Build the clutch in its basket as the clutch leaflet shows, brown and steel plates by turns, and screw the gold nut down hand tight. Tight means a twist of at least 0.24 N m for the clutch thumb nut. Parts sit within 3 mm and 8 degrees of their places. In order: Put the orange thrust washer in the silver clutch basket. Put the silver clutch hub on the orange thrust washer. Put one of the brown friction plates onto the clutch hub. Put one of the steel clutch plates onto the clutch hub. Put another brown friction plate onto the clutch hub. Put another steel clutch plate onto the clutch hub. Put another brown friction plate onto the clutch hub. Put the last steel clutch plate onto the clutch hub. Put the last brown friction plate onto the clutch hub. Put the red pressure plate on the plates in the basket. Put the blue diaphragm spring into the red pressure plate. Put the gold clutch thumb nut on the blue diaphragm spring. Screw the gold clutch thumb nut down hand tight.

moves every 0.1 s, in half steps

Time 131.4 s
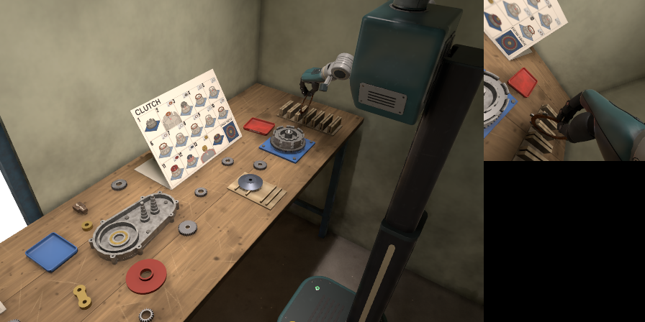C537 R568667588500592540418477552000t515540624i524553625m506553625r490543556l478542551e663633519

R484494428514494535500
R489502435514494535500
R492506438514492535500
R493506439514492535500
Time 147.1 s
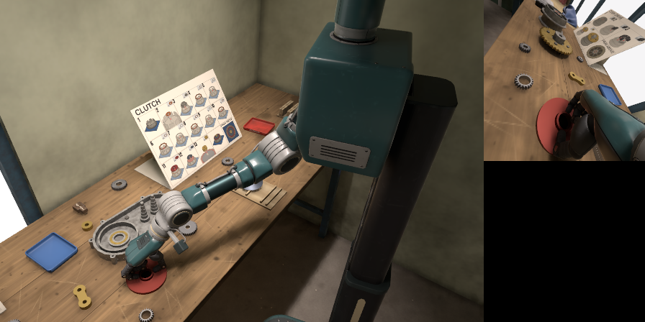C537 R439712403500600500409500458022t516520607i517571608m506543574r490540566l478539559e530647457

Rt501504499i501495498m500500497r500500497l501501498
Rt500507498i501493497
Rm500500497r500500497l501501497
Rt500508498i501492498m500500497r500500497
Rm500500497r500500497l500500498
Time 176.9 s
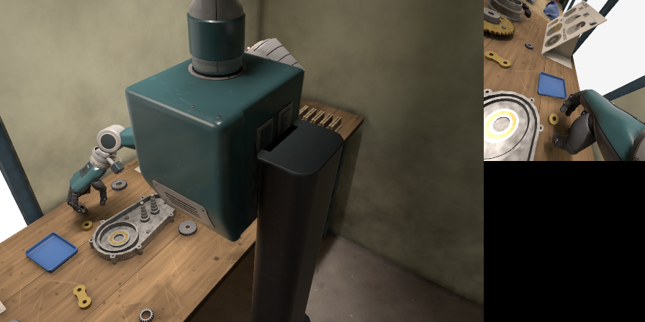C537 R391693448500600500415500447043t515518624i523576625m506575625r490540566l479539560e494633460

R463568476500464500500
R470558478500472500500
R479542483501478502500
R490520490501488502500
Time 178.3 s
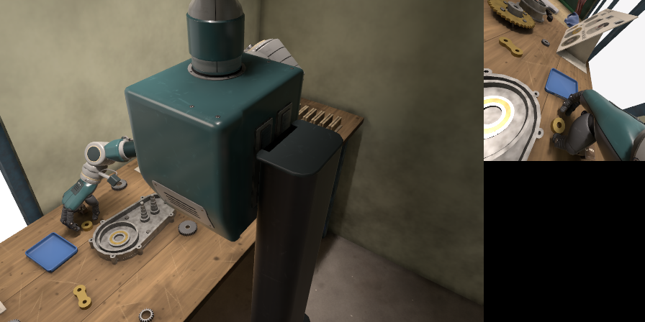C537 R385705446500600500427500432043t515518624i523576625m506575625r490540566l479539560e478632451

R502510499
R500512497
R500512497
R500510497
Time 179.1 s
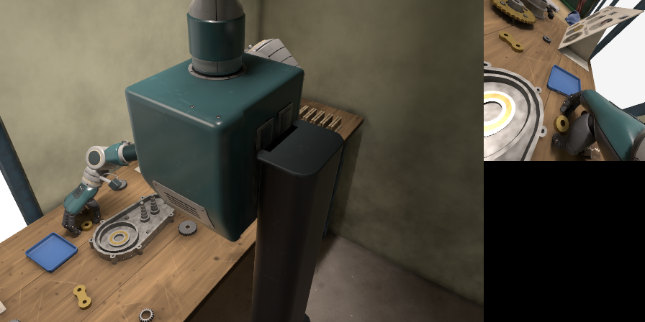C537 R385709446500600500427500432044t516517624i523576625m506575625r490540566l479539560e475632449

Rt499501500
hold
hold
hold
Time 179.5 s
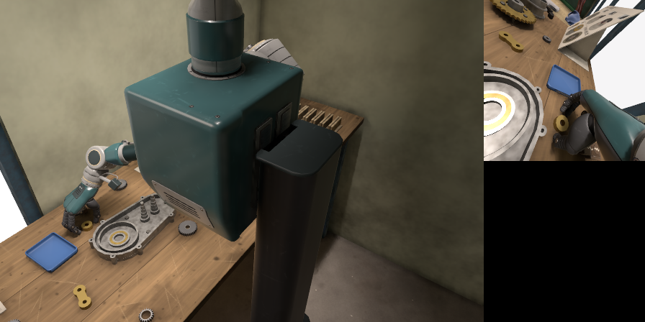C537 R385709446500600500427500432043t515518624i523576625m506576625r490540566l479539560e476632449

hold
hold
R502498499t500502500i500498500m500498500
Rt500505500i500496500m500496500
Ri500496500m500496500
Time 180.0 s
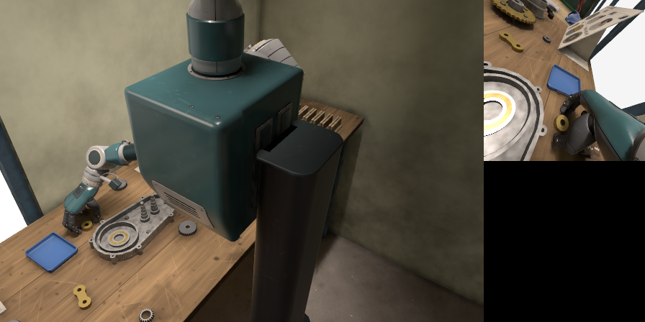C537 R385709446500600500427500432039t515520624i523574625m506574625r490540566l479539560e476632449

R502498496t500504500i500496500m500496500
Rt500504500i500496500m500496500
Ri500496500m500496500
Rt500504500i500496500m500496500
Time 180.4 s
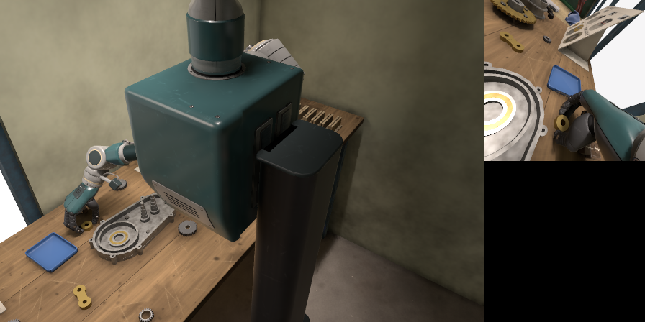C537 R385709446500600500427500432030t515524624i523569625m506569625r490540566l479539560e476632450

Rt500504500i500496500m500496500
Rt500499500i500496500m500501500
Rt500503499i500499500m500499499
Rt501508498i500499499m500497499r500500498l500500498
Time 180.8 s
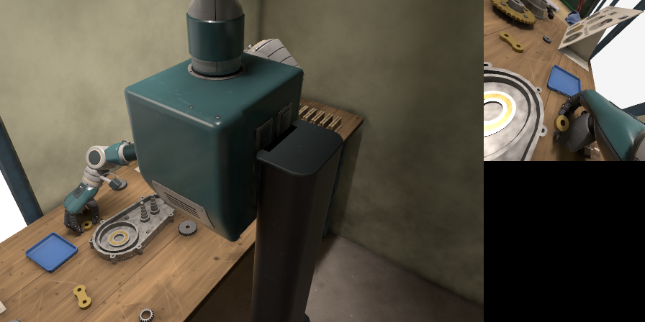C537 R385709446500600500427500432028t515525624i524567625m506568625r490540566l479539560e476632450

Rt501512498i499498499m500495499r500500497
Rt501508498m500497499l501500497
Rm500496499r500500497
Ri500496499r500500497l501501498
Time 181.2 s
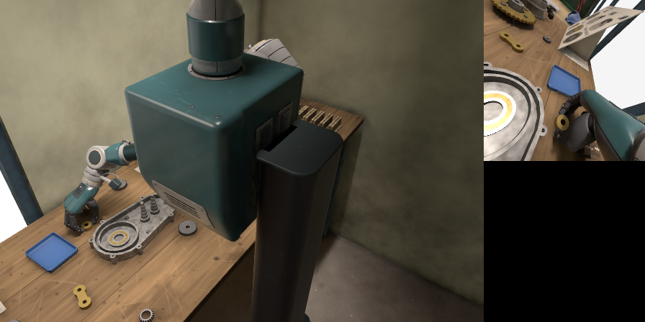C537 R385709446500600500427500432026t515526624i523568625m506568625r490540562l479539556e476632450

Rl500500498
Rt500508499r500500497l500500498
Rm500495499l500500498
Rr500501497l500501498
Rl500501498
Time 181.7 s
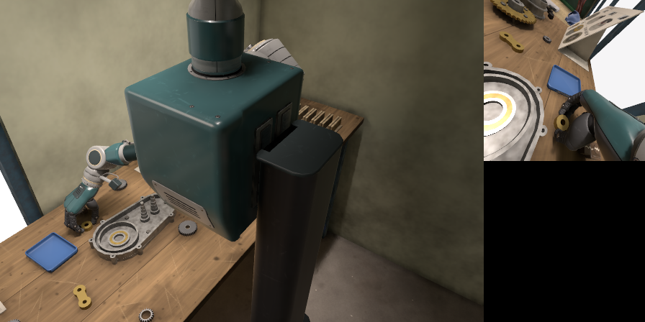C537 R385709446500600500427500432026t515526624i524567625m506567625r491540559l479540553e476632450

R502498499t500509498m500495498l500501498
Rr499501499
Ri499496499r499501499l500501499
hold
hold
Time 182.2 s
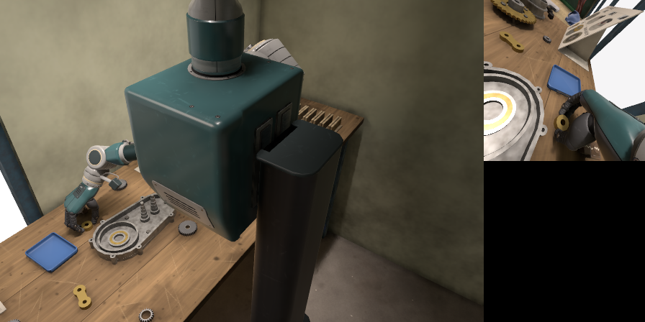C537 R385709446500600500427500432026t515526624i523567625m506567625r490542557l478542551e476632450

R504484499500504500500t501510497r500501499
R510464503500508500500
R517438509500514500500t501511497i500495499r500501499
R523418513500518500500m500494498
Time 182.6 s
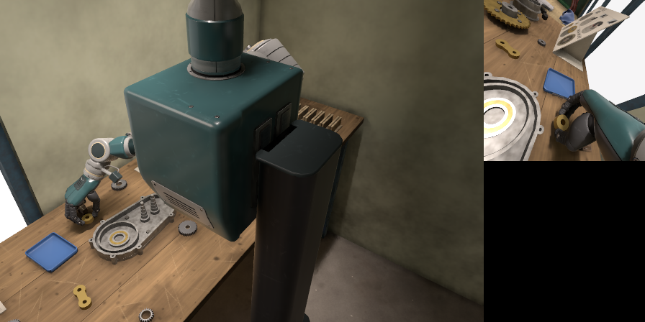C537 R388700448500600500422500437026t515527624i524567625m506567625r490543556l478542551e482632454

R529410518500522500500
R536414523500526500500
R553438532500530500500
R569464543500534500500
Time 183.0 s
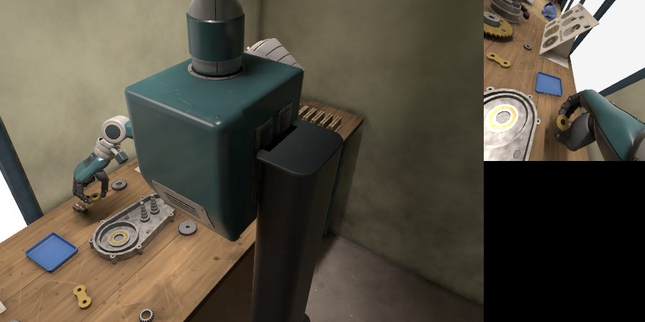C537 R397685454500600500411500454026t515527624i524567625m507567625r490543556l478542551e497631463

R582484553499536498500
R586494557499538498500
R588500558500538500500
R590500556500536500500
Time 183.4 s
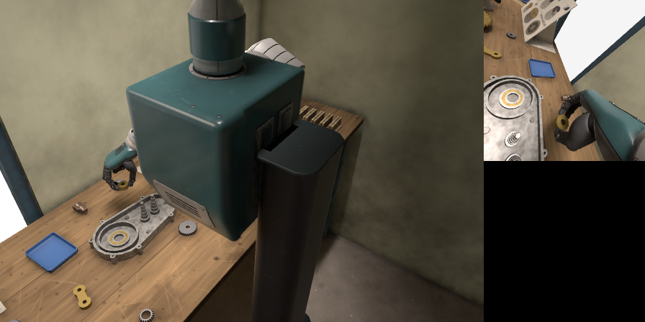C537 R415684466499600500402499480026t515527624i524567625m507567625r490543556l478542551e518630467

R591498558502536499500
R590498559502538499500
R588500558500538500500
R588500558500538500500
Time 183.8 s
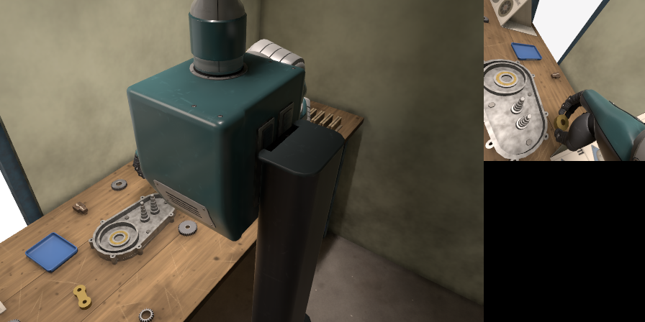C537 R434684479499600500400499507026t515527624i524567625m507567625r490543556l478542551e537625468

R590500559500536497500
R591498558500536497500
R588498558502538499500
R590498556502538499500
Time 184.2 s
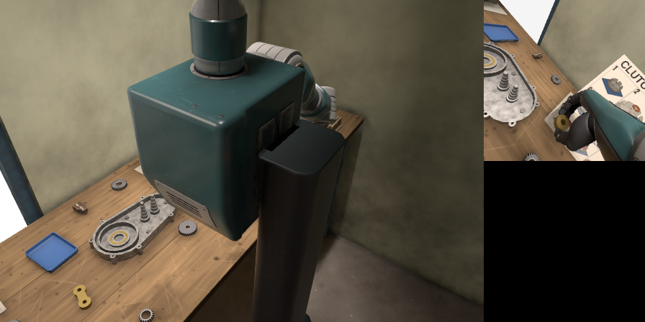C537 R453684492500600500406500534026t515527624i524567625m507567625r490543556l478542551e553617467

R587498556500536500500
R583498554500536500500
R571500546502530499500
R553500532502522499500
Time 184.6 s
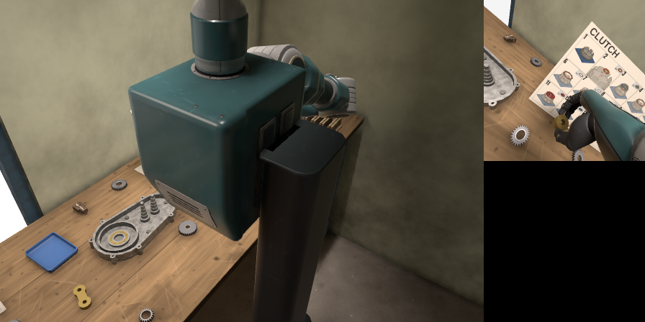C537 R469684503500600500416500555026t515527624i524567625m507567625r490543556l478542551e564610465

R528498516
R508498504502504499500
hold
hold
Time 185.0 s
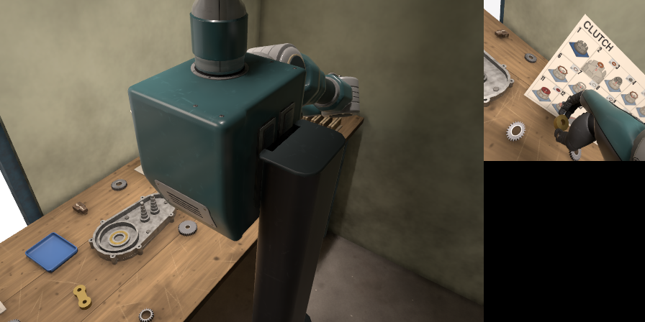C537 R471684505500600500418500558026t515527624i524567625m507567625r490543556l478542551e566609465

hold
hold
B500498499
B500494497
B501487493
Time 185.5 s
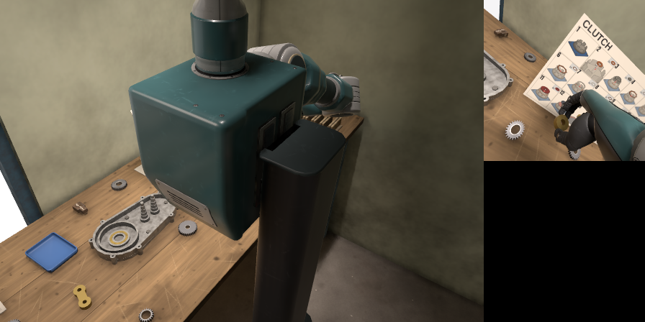C537 R472684506500600500419500558026t515527624i524567625m507567625r490543556l478542551e566609465

B501480489
B502473485
B502468482
B502463479
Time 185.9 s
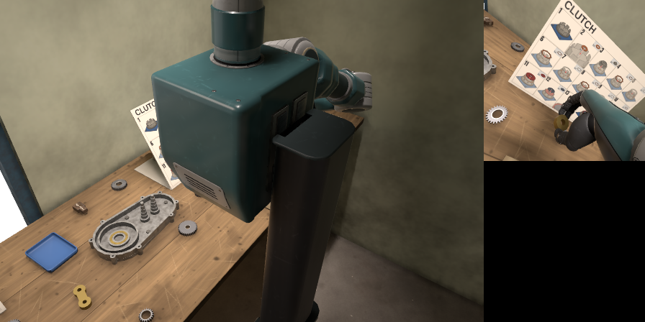C537 R485684517500600500421500562026t515527624i524567625m507567625r490543556l478542551e576609471

B501459477
B501456476
B502454474
B502453473
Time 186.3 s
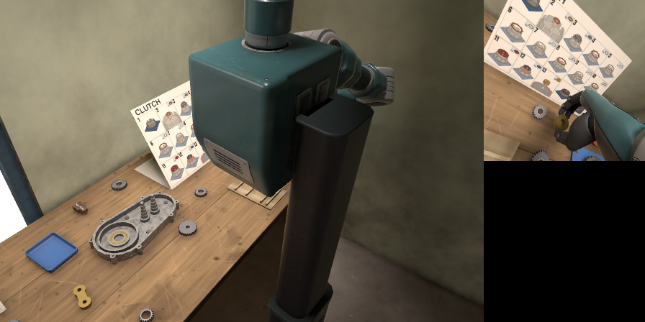C537 R507684534500600500426500567026t515527624i524567625m507567625r490543556l478542551e593609481

B502452473
B502453475
Rt501510498m499493497 B502456476
B501459477
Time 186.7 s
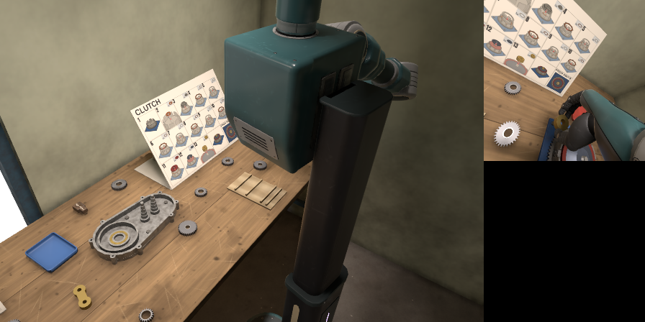C537 R530684549500600500431500572026t515526624i524567625m506567625r490543556l478542551e612609490

B501463479
B502467481
B502473484
B501479488
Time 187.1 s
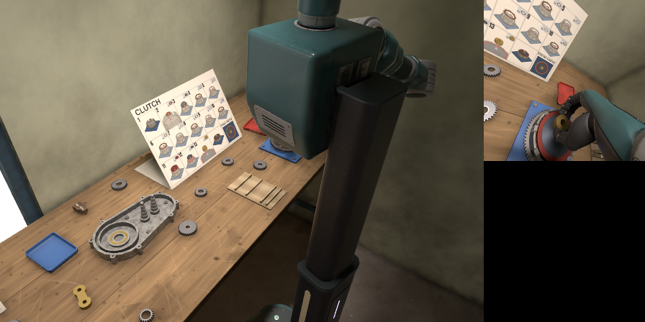C537 R546684559500600500435500576026t516526624i524567625m506566624r490543556l478542551e626609496

B500486493
B500493496
hold
hold
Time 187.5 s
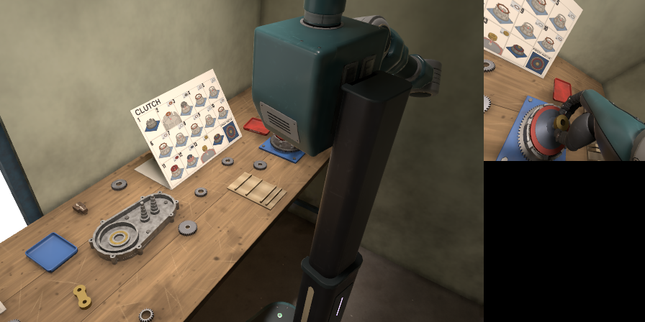C537 R550684560500600500436500577026t516526624i524567625m506566624r490543556l478542551e631609497

hold
hold
R502502499
R503510500i499496499m500495498
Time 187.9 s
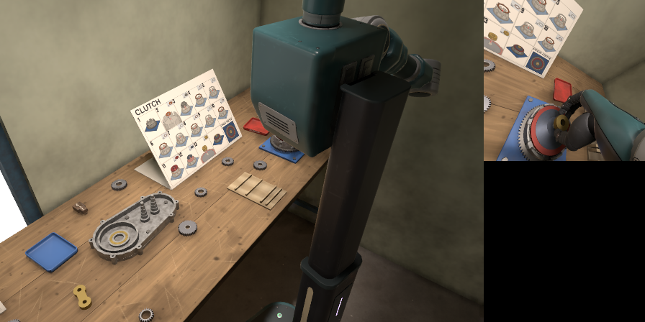C537 R550684560500600500436500577026t516526624i524567625m506566624r490543556l478542551e630609497

R502518503
R501514502
hold
R500500497
hold
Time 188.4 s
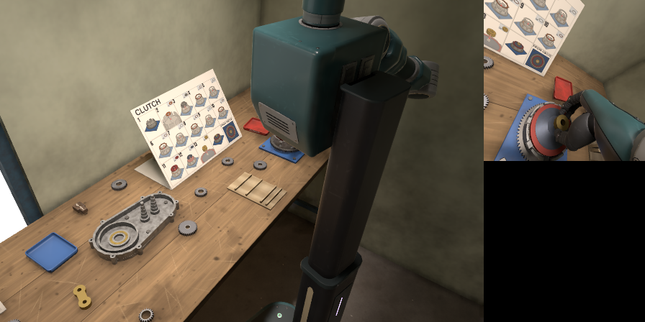C537 R550687561500600500436500577026t516526624i524567625m506567624r490543556l478542551e630610497

hold
R499500496
R499504493
R499508493t499510497
R499510496
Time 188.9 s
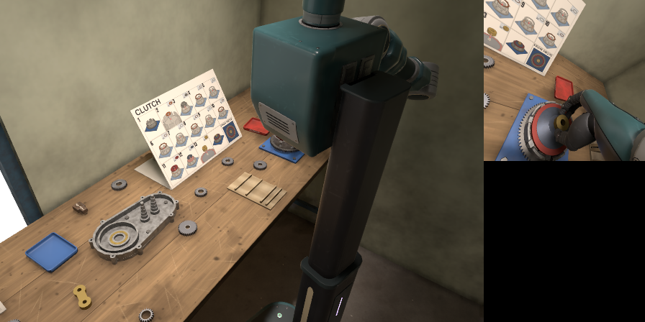C537 R550688561500600500436500577026t515526624i524567625m506567624r490543556l478542551e629611496

R499510498
R500508497
R500498497
hold
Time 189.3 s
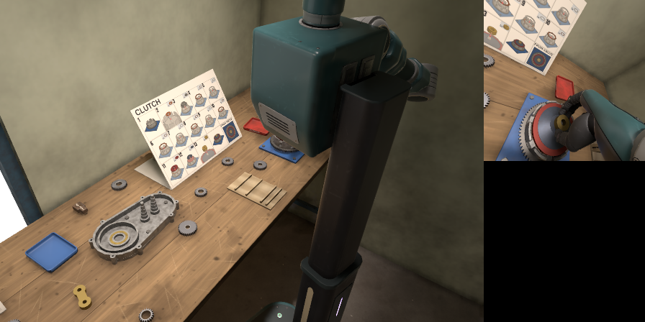C537 R550689561500600500436500577026t515526624i524567625m506567624r490543556l478542551e629612496

hold
hold
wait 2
R499498496500516500500
R499498498500530500500
